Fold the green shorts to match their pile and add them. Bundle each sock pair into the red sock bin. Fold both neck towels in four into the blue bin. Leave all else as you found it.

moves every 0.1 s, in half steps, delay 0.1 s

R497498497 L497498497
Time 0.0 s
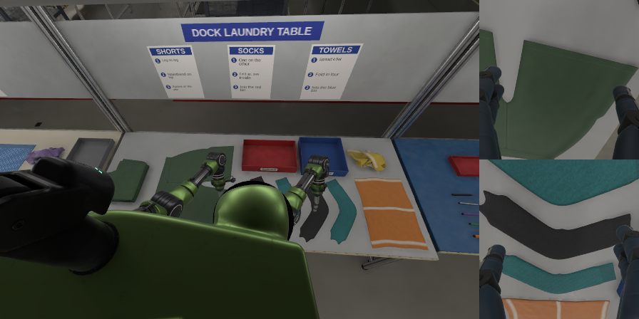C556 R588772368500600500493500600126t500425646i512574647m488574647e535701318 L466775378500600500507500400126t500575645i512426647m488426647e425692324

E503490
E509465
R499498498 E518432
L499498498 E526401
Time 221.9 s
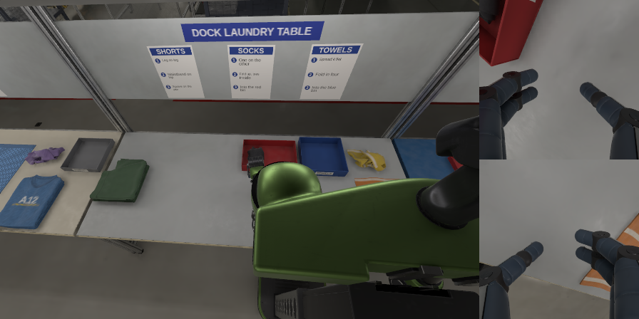C556 R617780345521597515578474557037t500472645i512527646m488527646e641717263 L514789401483591537539541417057t500538646i512464647m488464647e523720310

L583500450496510498500
L583500452494510498500
L583504452492512497500
L583504454490512495500
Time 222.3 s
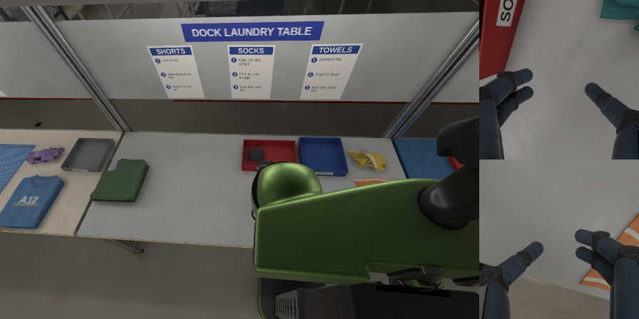C556 R617780345521597515578474557037t500472645i512527646m488527646e641717263 L526790394485592536535539415061t500540646i512461647m488462646e524721304

L583506452488514495500
L583506454486514495500
L583508456483514493500
L583512456481516493500
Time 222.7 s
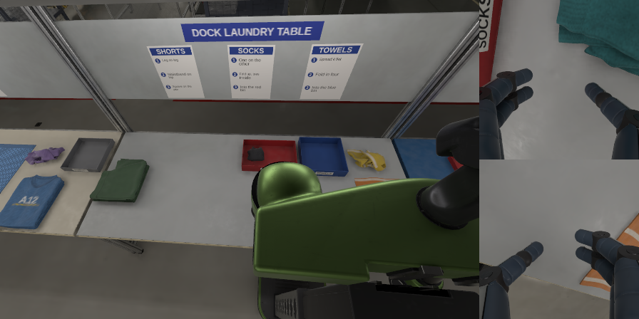C556 R617780345521597515578474557037t500472645i512527646m488527646e641717263 L541791386490595529529531409062t500540646i512461647m488461646e525721302

L583516458479518493500
L579526460473518492500
L574538465469518492500
L558558474465516492500
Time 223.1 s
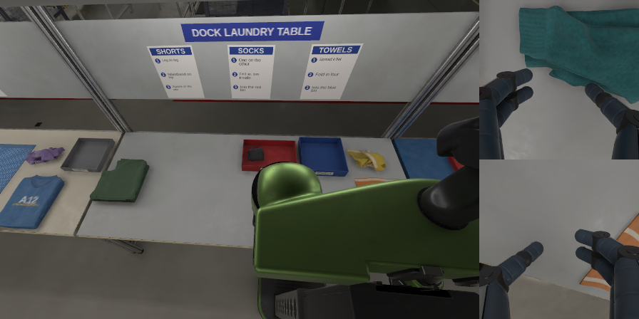C556 R617780345521597515578474557037t500472645i512527646m488527646e641717263 L554795379495599517520517404062t500540646i512461647m488461646e527721306

L541568483465516492500
L523554490473510494500
hold
hold
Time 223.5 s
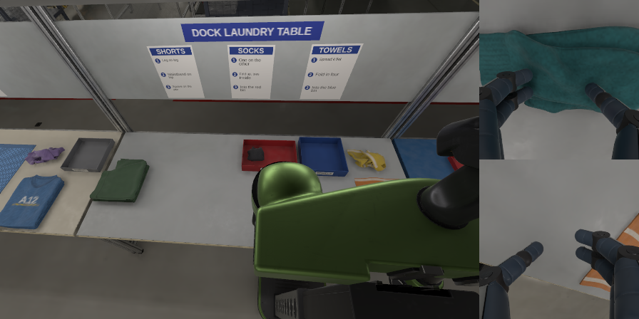C556 R617780345521597515578474557037t500472645i512527646m488527646e641717263 L560804377499600501514501401062t500540646i512461647m488461646e531719317

hold
hold
hold
L500500498
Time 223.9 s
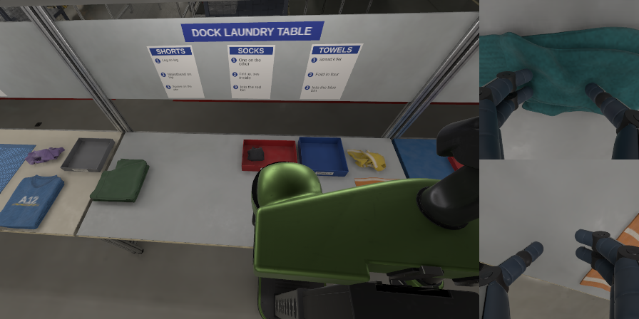C556 R617780345521597515578474557037t500472645i512527646m488527646e641717263 L560804376499600500514500401062t500540646i512461647m488461646e531719317

hold
L498500498
L498500496
hold
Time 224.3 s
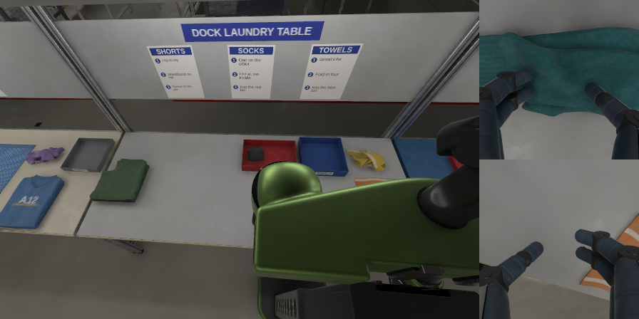C556 R617780345521597515578474557037t500472645i512527646m488527646e641717263 L560805376499600500514500401062t500540646i512461647m488461646e531719317

hold
hold
hold
L500502500
L500504500
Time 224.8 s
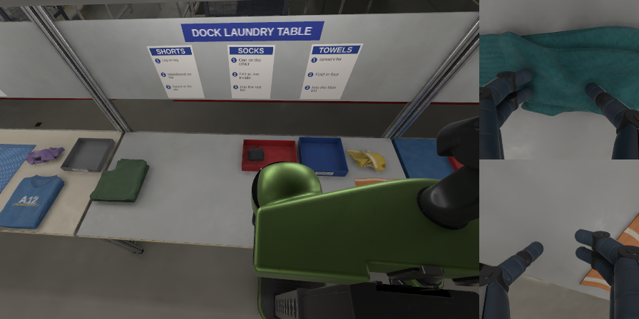C556 R617780345521597515578474557037t500472645i512527646m488527646e641717263 L560805376499600500514500401062t500540646i512461647m488461646e531719317

L500506498
L500506498
L500508498
L500508498
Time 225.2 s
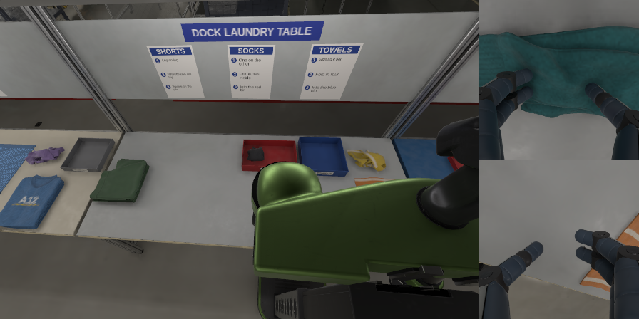C556 R617780345521597515578474557037t500472645i512527646m488527646e641717263 L560806376499600500514500401062t500540646i512461647m488461646e531718318

L500508498
L500506498
L500506498
hold
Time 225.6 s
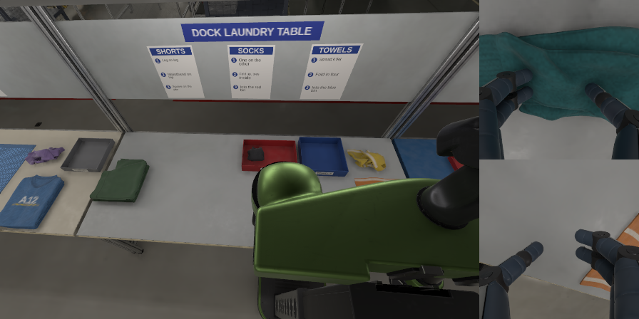C556 R617780345521597515578474557037t500472645i512527646m488527646e641717263 L560807376499600500514500401061t500540646i512461647m488461646e532718318

Lt500501499
hold
L498504498
Lt500501500i500500499m500499500
L498504498
L500504498t500501501
hold
Lm500499501
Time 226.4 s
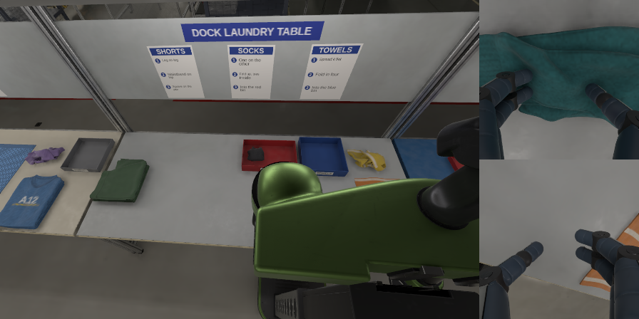C556 R617780345521597515578474557037t500472645i512527646m488527646e641717263 L560807376499600500514500401062t500540645i512461646m488461647e532718319

hold
Li500499501
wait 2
Lt500499501i500501501m500501500
Lt500495500i500505500m500505500
hold
Lt500495500i500505500m500505500
Lt500495500i500505500m500505500
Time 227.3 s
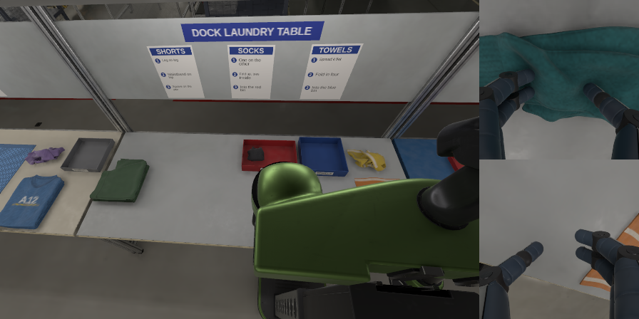C556 R617780345521597515578474557037t500472645i512527646m488527646e641717263 L560807376499600500514500401055t500537645i512465647m488464647e532718319

Lt500495500i500505500m500505500
L498506498t500495500i500505500m500505500
Lt500495500i500505500m500506500
L498504498t500495500i500506500m500506500
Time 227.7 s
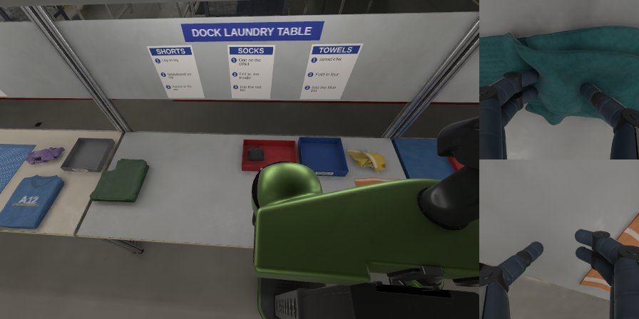C556 R617780345521597515578474557037t500472645i512527646m488527646e641717263 L560807376499600500514500401048t500533645i512469647m488468647e532718319

Lt500495500i500506500m500506500
Lt500495500i500506500m500506500
Lt500495500i500506500m500506500
Lt500495500i500506500m500506500
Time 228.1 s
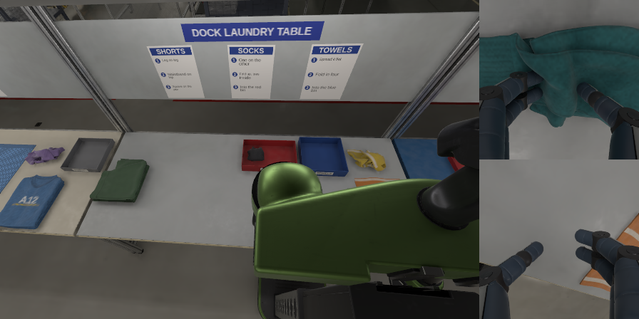C556 R617780345521597515578474557037t500472645i512527646m488527646e641717263 L560807376499600500514500401036t500529645i512476647m488475647e532718319

Lt500495500i500506500m500506500
Lt500495500i500506500m500506500
Lt500495500i500506500m500506500
Lt500495500i500506500m500506500
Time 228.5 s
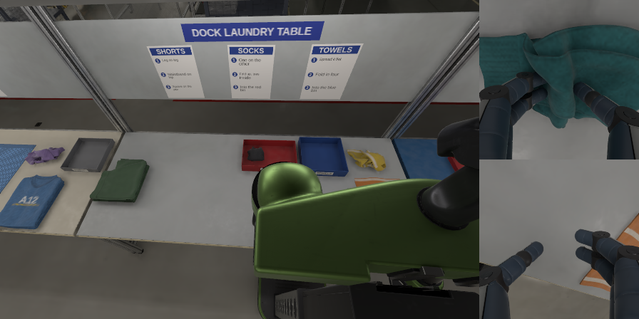C556 R617780345521597515578474557037t500472645i512527646m488527646e641717263 L560807376499600500514500401026t500525645i512482647m488480647e532718319

Lt500495500i500506500m500506500
Lt500495500i500506499m500506499
Lt500499500i500507499m500506499
Lt500501500m500506500
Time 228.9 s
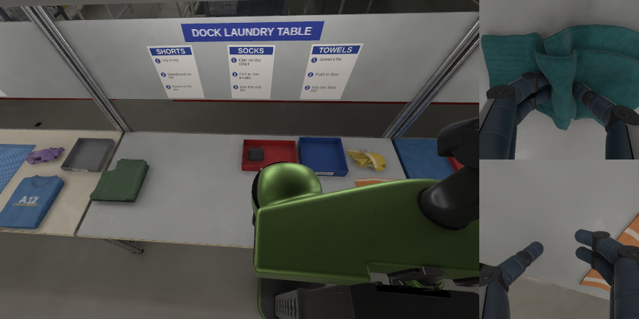C556 R617780345521597515578474557037t500472645i512527646m488527646e641717263 L560807376499600500514500401018t500522646i512488647m488485647e532718319

Li500506500
Li500506500m500506500
Li500507499m500507499
Li500508499m500507499
Li500508499m500507499
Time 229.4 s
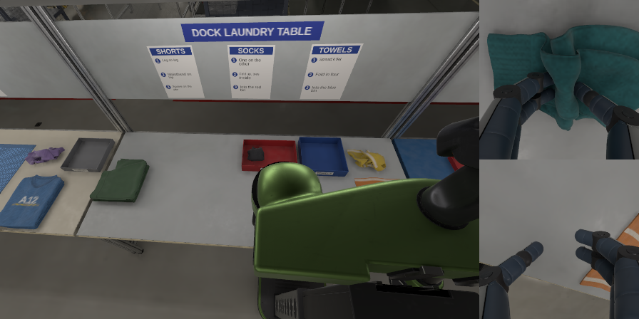C556 R617780345521597515578474557037t500472645i512527646m488527646e641717263 L560807377499600500514500401016t500524646i512492648m488490647e532718319

L500504496m500507499
Lt500499500m500507499
Lm500503499
Lt500488496i500512494m500510495
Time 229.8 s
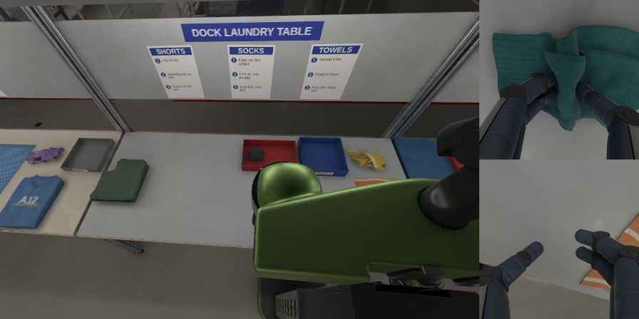C556 R617780345521597515578474557037t500472645i512527646m488527646e641717263 L560807377499600500514500401014t500526646i512495648m488494648e532718319

Lt500478492i500519490m500517491
Lt500473488i500522487m500520488
Li500521488m500519490
L500504498
Lt500476490
L500506498
hold
L500504498
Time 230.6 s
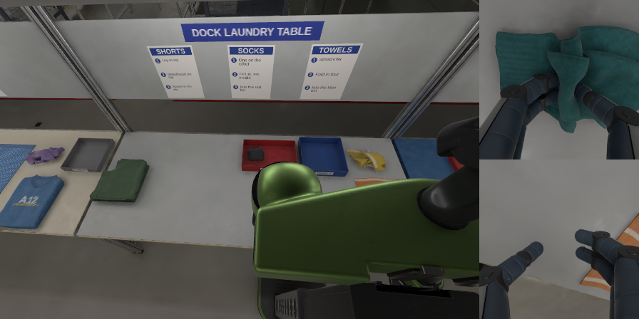C556 R617780345521597515578474557037t500472645i512527646m488527646e641717263 L560808376499600500514500401008t500522644i512498647m488496646e532718319

hold
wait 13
L500472498510502501500
L500446498520502501500
L500422500530504502500
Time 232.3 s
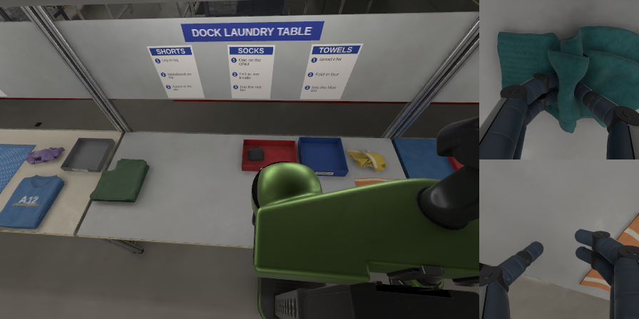C556 R617780345521597515578474557037t500472645i512527646m488527646e641717263 L560804377499600504513504401008t500522644i512498647m488496646e531719315

L498410502534504504500
L499408510534506504500
L499410518536506503500
L498414528536508503500
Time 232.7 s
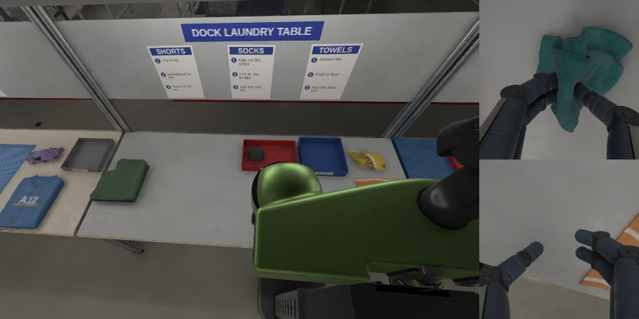C556 R617780345521597515578474557037t500472645i512527646m488527646e641717263 L560790379498597523510523403008t500522644i512497647m488496646e527721304

L499416536536508503500
L497420544534508504500
L498426550532508504500
L498432556532508502500
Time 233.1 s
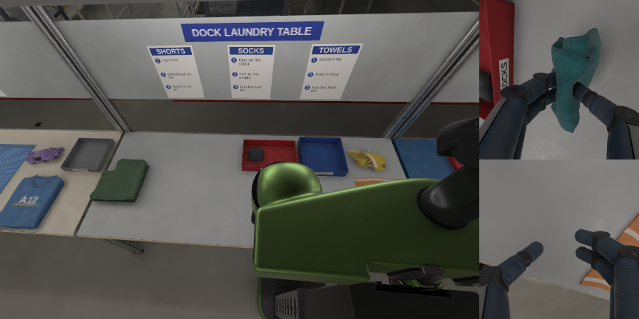C556 R617780345521597515578474557037t500472645i512527646m488527646e641717263 L559777386498591541506542409008t500522644i512497647m488495647e525721300

L499438564530508502500
L499446570526508502500
L498452576524508500500
L498460580520508501500
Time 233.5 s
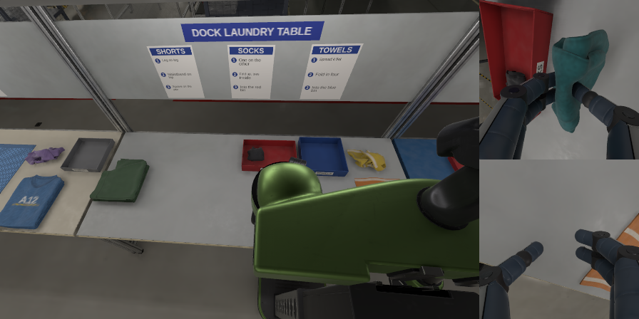C556 R617780345521597515578474557037t500472645i512527646m488527646e641717263 L560768398500584555501555416008t500521644i512497648m488495647e527721303

L498466580518508501500
L498478558
hold
hold
